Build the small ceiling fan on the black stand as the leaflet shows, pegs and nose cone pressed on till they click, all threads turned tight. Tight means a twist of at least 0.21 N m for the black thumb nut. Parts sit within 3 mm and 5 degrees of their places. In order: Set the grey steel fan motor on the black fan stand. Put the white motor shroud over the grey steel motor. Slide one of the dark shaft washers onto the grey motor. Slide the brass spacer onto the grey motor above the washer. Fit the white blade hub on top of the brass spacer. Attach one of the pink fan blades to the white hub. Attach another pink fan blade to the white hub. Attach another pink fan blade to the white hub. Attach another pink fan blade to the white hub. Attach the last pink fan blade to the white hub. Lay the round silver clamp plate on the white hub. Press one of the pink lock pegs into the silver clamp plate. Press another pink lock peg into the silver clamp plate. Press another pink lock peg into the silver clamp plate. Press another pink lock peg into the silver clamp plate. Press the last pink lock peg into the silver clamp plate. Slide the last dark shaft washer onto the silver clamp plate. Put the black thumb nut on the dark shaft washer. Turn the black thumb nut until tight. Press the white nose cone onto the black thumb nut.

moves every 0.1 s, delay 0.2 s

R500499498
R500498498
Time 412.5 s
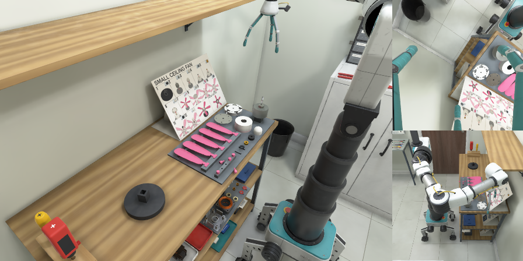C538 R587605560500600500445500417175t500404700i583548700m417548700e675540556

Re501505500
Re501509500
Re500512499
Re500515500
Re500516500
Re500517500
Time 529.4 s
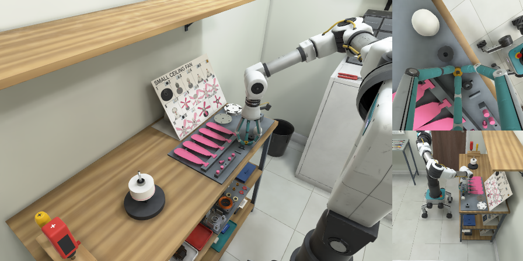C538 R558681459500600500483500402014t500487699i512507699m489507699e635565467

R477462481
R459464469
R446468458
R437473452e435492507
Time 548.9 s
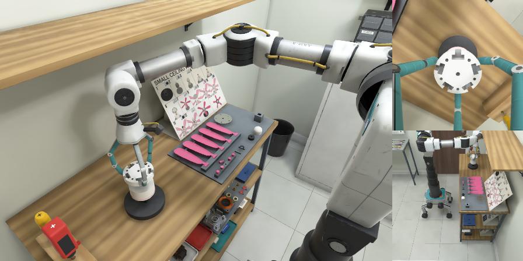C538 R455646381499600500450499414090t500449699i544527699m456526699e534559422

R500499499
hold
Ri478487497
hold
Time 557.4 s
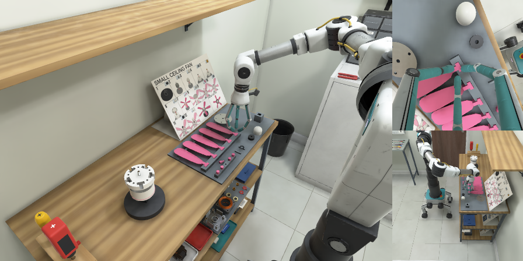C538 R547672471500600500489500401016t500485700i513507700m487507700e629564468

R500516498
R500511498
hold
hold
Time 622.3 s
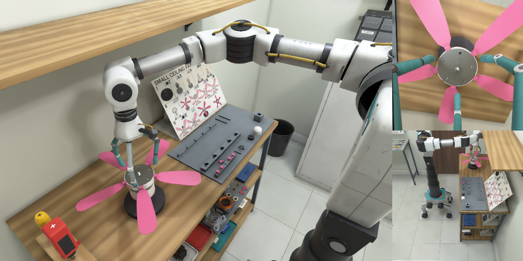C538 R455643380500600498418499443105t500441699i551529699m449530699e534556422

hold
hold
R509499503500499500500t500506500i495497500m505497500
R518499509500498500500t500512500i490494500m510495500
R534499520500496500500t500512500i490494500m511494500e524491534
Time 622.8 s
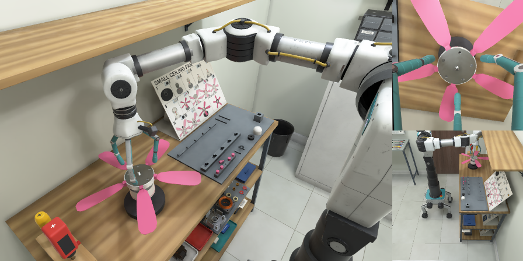C538 R455641380501600498418500443105t500441699i551529699m449529699e534555422

R547499528500495500500t500512500i490494500m510494500
R559499535500493500500t500512500i490494500m510494500
R566498539500493500500t500512500i490494500m510494500
R570499541500492500500t500512500i490494500m510494500
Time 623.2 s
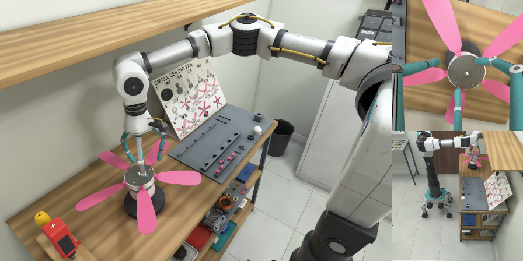C538 R465641387500600499421499439073t500458699i538522699m462522699e543552435

R571499542500492500500t500512500i489494500m510494500
R571500542501492499500t500512500i489494500m510494500
R570502541501492499500t500511500i489494500m511494500
R568512539501492499500t500505500i496498500m509495500
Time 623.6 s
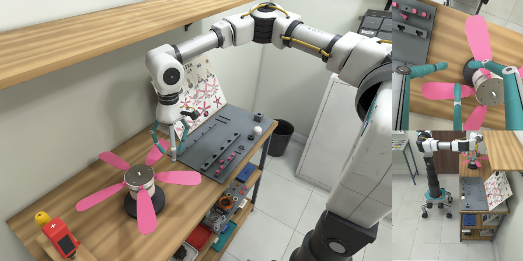C538 R484641399499600499425499433045t500473699i526515700m474515700e558550448

R565522538500493499500t500503500i495497500m505497500
R562532536500493499500t500503499i496498499m503498499e563514525
R560538536500493499500t500508498i490494497m507496497e562516521
R560542535501492499500t500501500i498499500m502499500e562517517
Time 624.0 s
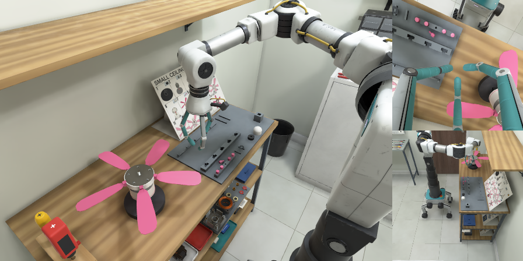C538 R506644413499600499431499427023t500482699i517510700m485509700e579551460

R559544534501492500500t500497501i502501501m498501501e561518513
R555545531501494500500
R549545528501495500500
R538538522
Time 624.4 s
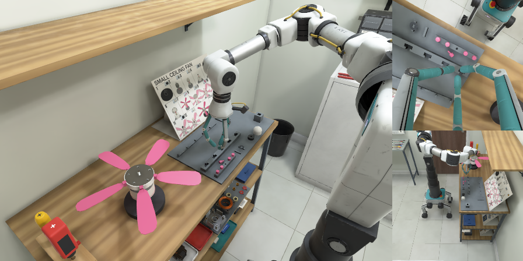C538 R524657425500600499438499422015t500485699i512507699m488507699e598556467

R527530515
R516518508
hold
hold
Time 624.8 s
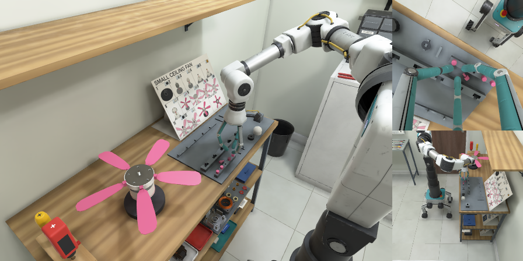C538 R538670434499600500441500419019t500484699i514508699m486508699e611561469

R501500499
hold
hold
R500503499
R500507499
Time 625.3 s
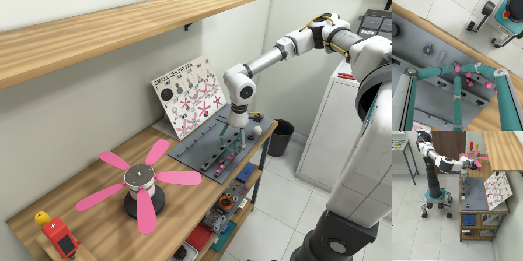C538 R540673435500600500441500419019t500484699i514508699m486508699e613562469

R501511499
R500512499
R500509498
hold
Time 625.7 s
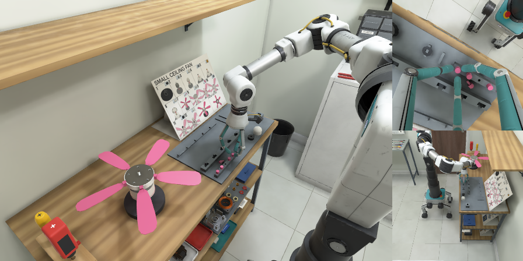C538 R540675435500600500441500419019t500484699i514508699m486508699e612563469

hold
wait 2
Rt500504500i496498500m504498500
hold
Rt500504500i496498500m504498500
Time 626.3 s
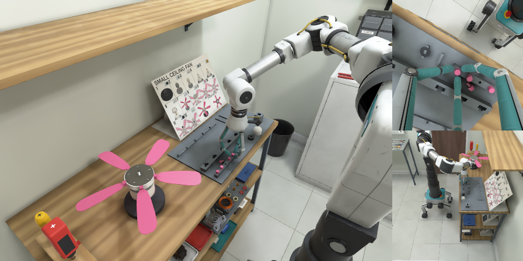C538 R540677435500600500441500419019t500484699i514508699m486508699e612565469

Rt500504500i496498500m504498500
Rt500504500i496498500m504498500
Rt500502499i497498499m503498499
Rt500506497i492495496m508495496
Rt500510496i487492494m513492494
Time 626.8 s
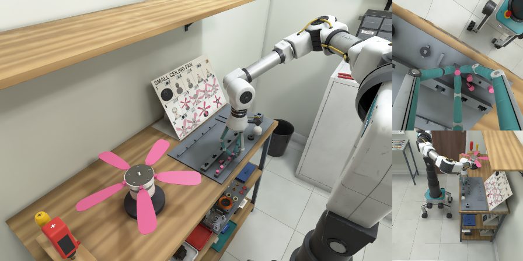C538 R540677435500600500441500419010t500489700i510506700m490506700e612564469

Ri487492494m513492494
hold
Ri487493495
hold
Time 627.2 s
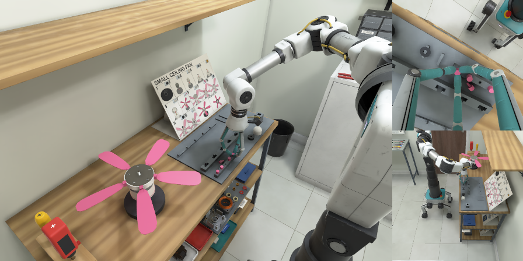C538 R540677435500600500441500419008t500489699i509505699m491505699e612565469

hold
R500494499
R500489499
R499482498
R496477496e502489500
R486469489
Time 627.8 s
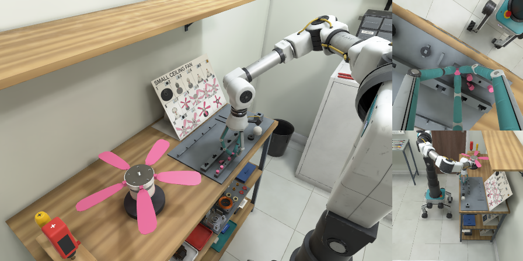C538 R540676435500600500441500419008t500489699i509505699m491505699e612564469

R474461482500499499500
R460455474
R450450468500498499500
R444448464
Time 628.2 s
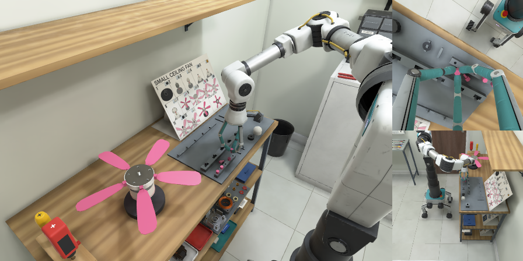C538 R536668433500600500441500419008t500489699i509505699m491505699e610560468

R442447461500498500500e442476486
R442447461
R441450461500498500500
R437460461
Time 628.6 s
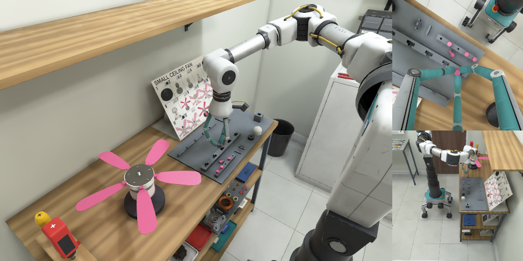C538 R520652423501600500443500418008t500489699i509505699m491505699e593554465

R433473460500498501500
R428485459500498501500
R425493458500498501500
R424497458500498500500
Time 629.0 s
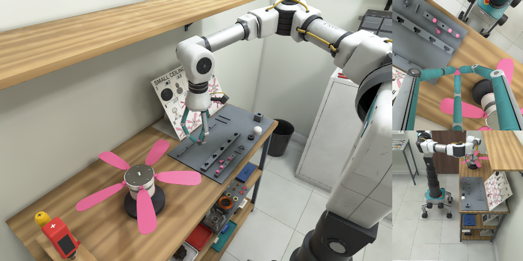C538 R498638409501600500445501417008t500489699i509505699m491505699e567548454

R424499458500498501500e436508448
R424499458500498501500e440508443
R425499458500498501500
R428501460
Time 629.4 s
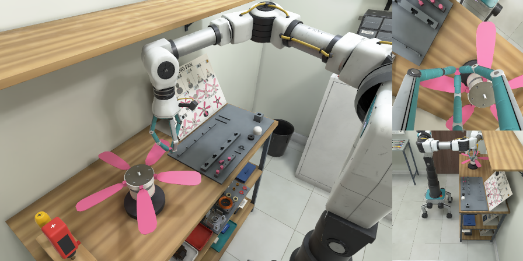C538 R477637397501600500446501416008t500489699i509505699m491505699e551550442

R435502464
R453509474500499502500
R472515484i487494495
R488514493
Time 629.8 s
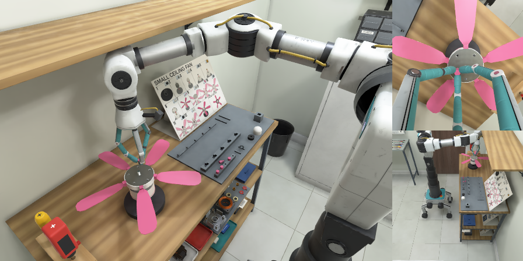C538 R451638383502600500448501415008t500489699i509505699m491505699e531555416

hold
hold
hold
hold
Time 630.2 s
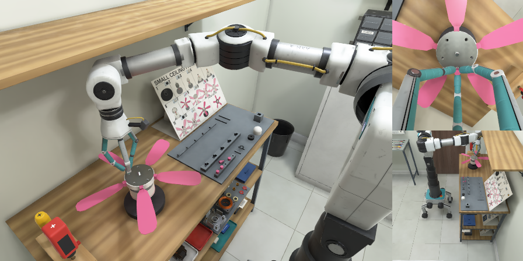C538 R446642380501600499448500414008t500489699i508505699m491505699e529557413

R501499499501500500500t500514495i481490491m519489491
R501500499501500501500t500515494i479489490m521488490
R501501498t500515494
R501502498501500501500i479489490
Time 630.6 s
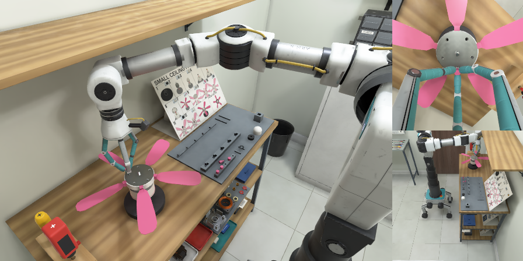C538 R446642381500600500448500414007t500490699i508505699m491505699e529557413

R501503499m522487490
R501504499
R500504499
R499504498500500498500
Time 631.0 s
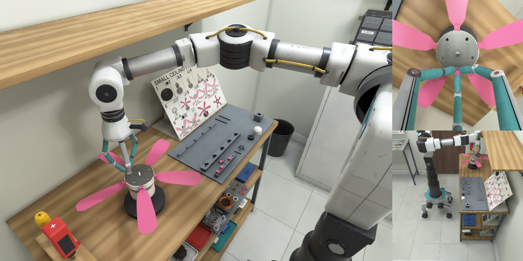C538 R446643381499600501448500414007t500490698i508505699m491505699e529557414

R498503498500500496500
R498504498500500496500
R498505498500500496500
R499505498
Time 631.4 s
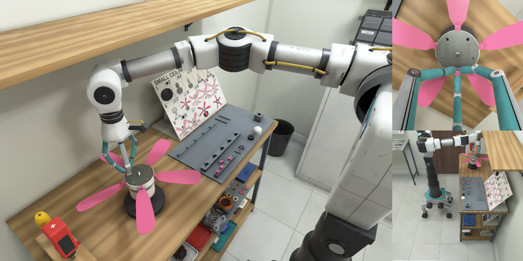C538 R446644381502600500448502414007t500491698i508505698m491505699e528559411

R500505499
R501499499500500500500
R501498499
Rm523488489
